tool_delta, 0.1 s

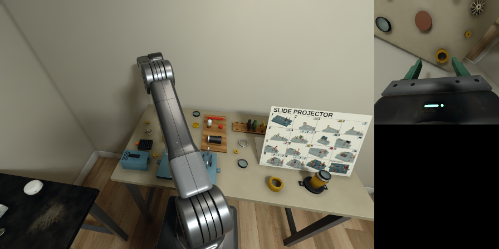R -156 609 863, 2 100 0, -90 1 -43, 77. Base. Camera 751, 0 70 71, 100 0 0

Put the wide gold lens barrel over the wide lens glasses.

R479512526499499496500 B500500500
